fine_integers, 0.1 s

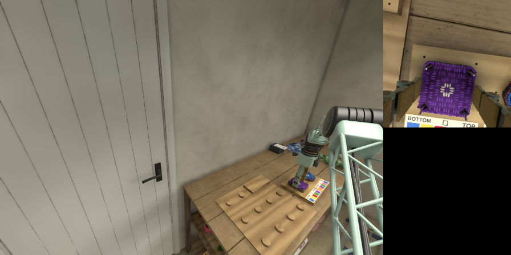R 831 -590 71, 0 0 -100, 54 -84 0, 98. Base. Camera 73 210 776, 94 0 -34, 0 -100 0
83066,-59007,7083,-30156,-8772,-12,9815,0,0,0

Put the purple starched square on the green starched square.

83090,-58979,6761,-30184,-8780,-48,9250,6,-8,1
